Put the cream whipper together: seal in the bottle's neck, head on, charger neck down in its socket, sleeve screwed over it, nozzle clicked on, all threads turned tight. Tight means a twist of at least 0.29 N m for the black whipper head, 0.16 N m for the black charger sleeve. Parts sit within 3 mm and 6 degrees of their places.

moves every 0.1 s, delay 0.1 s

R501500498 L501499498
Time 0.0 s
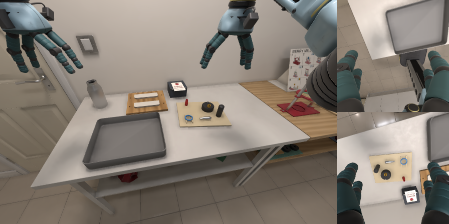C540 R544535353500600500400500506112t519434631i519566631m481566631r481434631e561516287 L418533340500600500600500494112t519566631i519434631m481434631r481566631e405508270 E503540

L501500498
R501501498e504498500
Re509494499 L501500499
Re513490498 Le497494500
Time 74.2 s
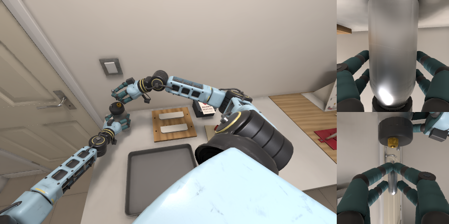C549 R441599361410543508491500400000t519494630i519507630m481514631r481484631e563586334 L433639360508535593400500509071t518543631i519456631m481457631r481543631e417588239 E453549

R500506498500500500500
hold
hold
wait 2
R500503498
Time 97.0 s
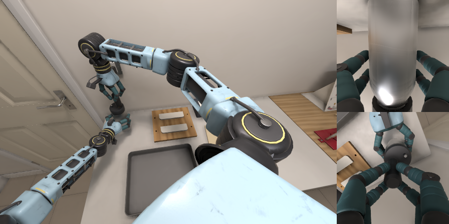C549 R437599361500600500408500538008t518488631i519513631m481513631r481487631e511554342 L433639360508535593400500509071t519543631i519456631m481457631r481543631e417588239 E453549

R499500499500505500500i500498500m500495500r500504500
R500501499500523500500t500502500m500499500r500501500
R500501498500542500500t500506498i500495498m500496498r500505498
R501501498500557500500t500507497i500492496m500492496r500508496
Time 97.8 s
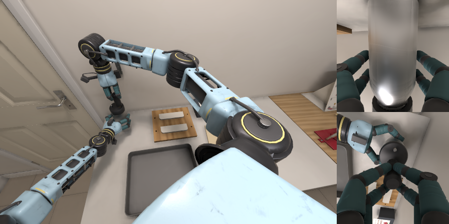C549 R437600361500600500473500596002t519490630i519508630m481509630r481492630e511555342 L433639360508535593400500509071t519543631i519456631m481457631r481543631e417588239 E453549

R500499498500564500500
R500499499500564500500
R500499499500564500500
R500499498500564500500
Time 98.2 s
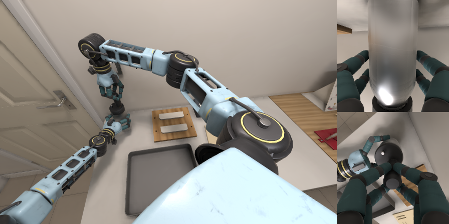C549 R437600361500600500549500587002t519490630i519508630m481509630r481492630e511556342 L433639360508535593400500509071t519543631i519456631m481457631r481543631e417588239 E453549

R500499498501563500500
R500499498500563500500
R500499499500564500500
R500499499500564500500
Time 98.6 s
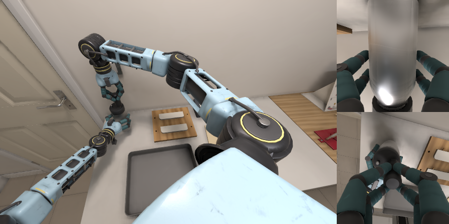C549 R437600361500600500596500529002t519490630i519508630m481509630r481492630e511556342 L433639360508535593400500509071t519543631i519456631m481457631r481543631e417588239 E453549

R499499499500564500500
R499499498500564500500
R500499499500564500500
R500499499500564500500
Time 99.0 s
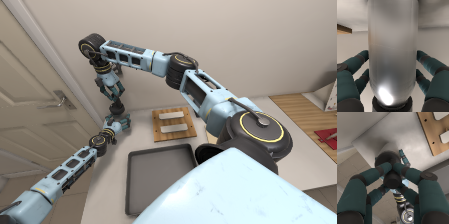C549 R437600361500600500588500453002t519491630i519508630m481509630r481492630e511557342 L433639360508535593400500509071t519543631i519456631m481457631r481543631e417588239 E453549

R500499499500564500500
R500499499500564500500
R500499499500564500500
R500499499500564500500
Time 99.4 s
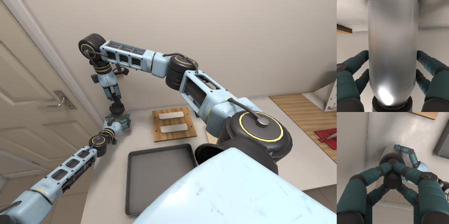C549 R437600361500600500530500404002t519491630i519508630m481509630r481492630e510558342 L433639360508535593400500509071t519543631i519456631m481457631r481543631e417588239 E453549

R500499499500564500500
R500499499500563500500
R500499499500563500500
R500499499500564500500
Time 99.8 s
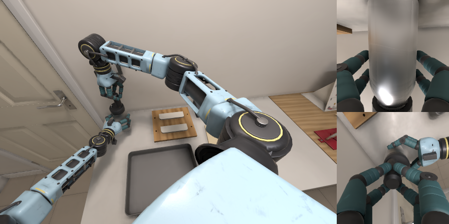C549 R437600361500600500454500411002t519491630i519508630m481509630r481492630e510559342 L433639360508535593400500509071t519543631i519456631m481457631r481543631e417588239 E453549

R501499499500564500500
R501499499500564501500e497506499
R501499499500560501500
R500499499500542500500
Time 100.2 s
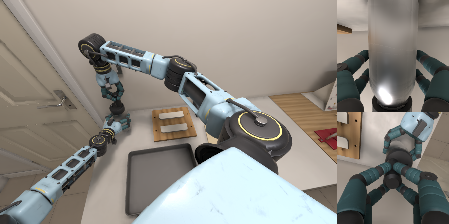C549 R437600361500600500405500469002t519491630i519508630m481508630r481492630e510560342 L434639360508535593400500509071t519543631i519456631m481457631r481543631e417588239 E453549

R500499499500522500500
hold
hold
hold
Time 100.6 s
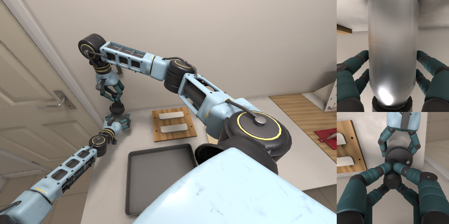C549 R437600361500600500400500496002t519490630i519508630m481508630r481492630e510561341 L433639360508535593400500509071t519543631i519456631m481457631r481543631e417588239 E453549

R500499499500499500500i500495498m500494497r500505498
Rt500501499i500498499m500498499r500502499
R500498499500497500500t500499500i500501500m500501500r500499500
R501498499500493500500t500497500i500503500m500503500r500497500
R501498499500476500500t500495500i500505500m500505500r500495500
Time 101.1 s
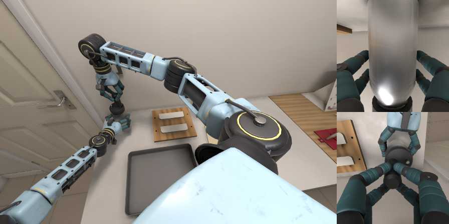C549 R437600361500600500400500495004t519490630i519509630m481509630r481491630e510561341 L433639360508535593400500509071t519543631i519456631m481457631r481543631e417588239 E453549

R500499499500457500500t500492500i500508500m500509500r500492500
R500499499500443500500t500493501i500509501m500509501r500493501
R500499498500437500500t500496501i500506501m500505501
R500499498500436500500t500499501i500502501
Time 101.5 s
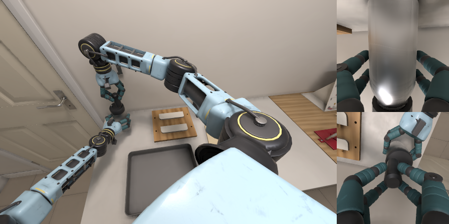C549 R437600361500600500411500454018t519482630i519517630m481517631r481484630e510560341 L433639360508535593400500509071t519543631i519456631m481457631r481543631e417588239 E453549

R500499498500436500500
R500499498500436500500 Lt499484499i501525497m501525497r501475497
R500499498501436500500
R501499499501436500500
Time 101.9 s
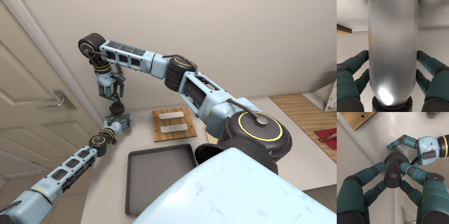C549 R437600361500600499469499405022t519481631i519519631m481519631r481482631e510559342 L433639360508535593400500509071t519543631i519456631m481457631r481543631e417588239 E453549

R501499499500437500500
R501499499500437500500
R500499498500437500500
R500499498500436500500
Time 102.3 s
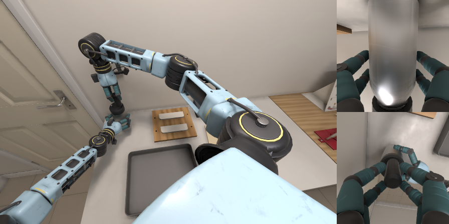C549 R437600361500600499545499410022t519481631i519519631m481519631r481482631e510558342 L433639360508535593400500509071t518543631i519456631m481457631r481543631e417588239 E453549

R500499498500436500500
R500499498500436500500
R500499498500436500500
R501499499500436500500
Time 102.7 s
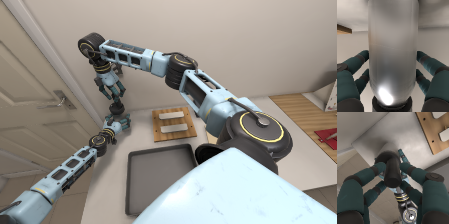C549 R437600361500600499595499468022t519481631i519519631m481519631r481482631e510557342 L433639360508535593400500509071t518543631i519456631m481457631r481543631e417588239 E453549

R501500499500436500500
R501500499500437501500
R500500498500437501500
R500499498500436500500
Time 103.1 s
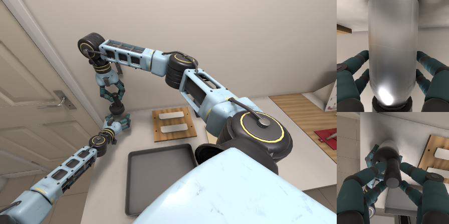C549 R437600361501600500590500544022t519481631i519519631m481519631r481482631e510556342 L433639360508535593400500509071t518543631i519456631m481457631r481543631e417588239 E453549

R500499498501436500500
R500499498500436500500
R500499499500436500500
R501499499500436500500
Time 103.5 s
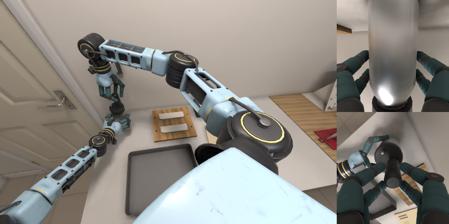C549 R437600361500600500534500594022t519481631i519519631m481519631r481482631e511556342 L433639360508535593400500509071t518543631i519456631m481457631r481543631e418588239 E453549

R501499499500436500500
R501499498500437500500
R500499498500437500500
R500500498500437500500
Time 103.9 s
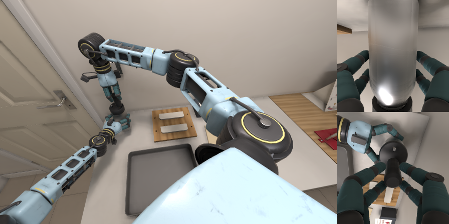C549 R437600361500600500458500591022t519481631i519519631m481519631r481482631e511555342 L433639360508535593400500509071t518543631i519456631m481457631r481543631e417588239 E453549

R500500498500440500500
R500500499500458500500
R500499499500478500500
hold
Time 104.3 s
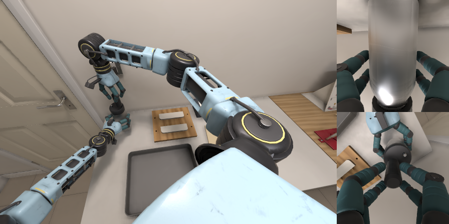C549 R437600361500600500409500542022t519481631i519519631m481519631r481482631e511555342 L433639360508535593400500509071t518543631i519456631m481457631r481543631e417588239 E453549

hold
hold
Rt500506500i500495500m500494500r500505500
R501500498500501500500
R500500498500502500500t500506500i500495500m500494500r500505500
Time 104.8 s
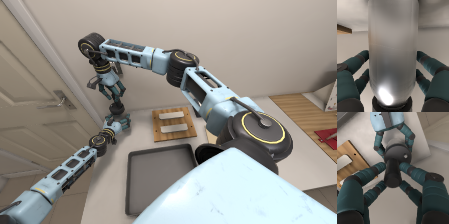C549 R437600361500600500407500536019t519482632i519518631m481518631r481482631e511554342 L433639360508535593400500509071t518543631i519456631m481457631r481543631e417588239 E453549

Rt499506500i500495500m500494500r500505500
R500500498t499506500i500495500m500494500r500505500
R500500498500501500500t500506500i500495500m500494500r500505500
R500500498500502500500t500506499i500495500m500493499r500501500
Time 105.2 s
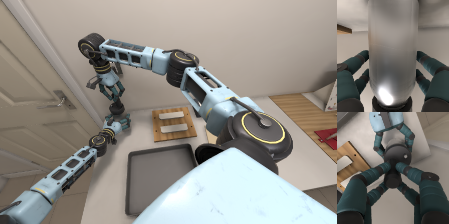C549 R437600361500600500407500538006t519490632i519512631m481511632r481488631e511555342 L433639360508535593400500509071t518543631i519456631m481457631r481543631e417588239 E453549

R500500499500505500500t500504498i500497499m500495498r500503499
R500501499500523500500t500506497i500493497m500491496r500508497
R500501499500543500500t500508496i500490495m500489494r500511495
R500500499500558500500
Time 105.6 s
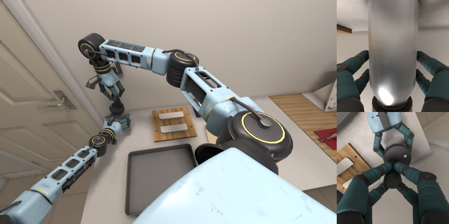C549 R437600361500600500411500546002t519492632i519509631m481509632r481489631e511555342 L433639360508535593400500509071t518543631i519456631m481457631r481543631e417588239 E453549

R500500499500562500500i500492496
R500500499500563500500
R500500499501564500500
R500500498501564500500
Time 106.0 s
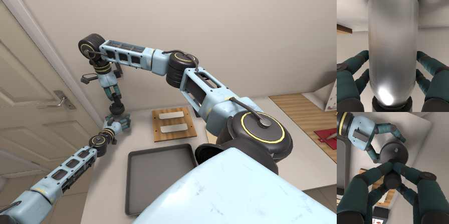C549 R437600361500600500463500593000t519493631i519508630m481508631r481491631e510555342 L433639360508535593400500509071t518543631i519456631m481457631r481543631e417588239 E453549

R500500498500564500500
R500500499500564500500
R500499499500564500500
R500499498500564500500
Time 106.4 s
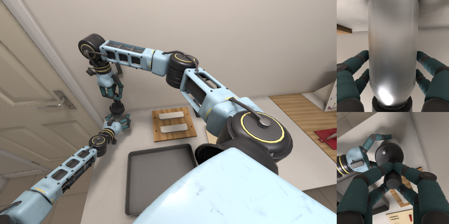C549 R437600361500600500540500592000t519493631i519508630m481508631r481491630e510556342 L433639360508535593400500509071t518543631i519456631m481457631r481543631e417588239 E453549

R500500498500564500500
R500500499500564500500
R499500498500564500500
R499499498501564500500
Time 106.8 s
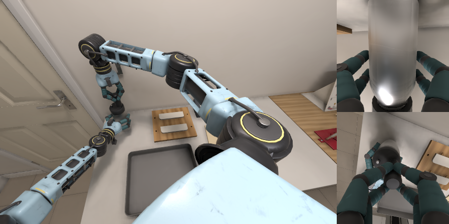C549 R437600361500600499593500537000t519493631i519508630m481508631r481491630e510556342 L433639360508535593400500509071t518543631i519456631m481457631r481543631e417588239 E453549

R500499498501564500500
R500500499500564500500
R500500499500564500500
R500499498500564500500
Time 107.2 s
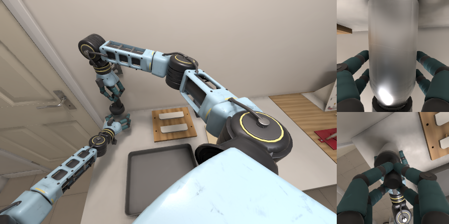C549 R437600361500600500592500461000t519493631i519509630m481509631r481491630e510557342 L433639360508535593400500509071t518543631i519456631m481457631r481543631e417588239 E453549

R499499498500563500500
R500500499500563500500
R500500499500564500500
R500500498500564500500
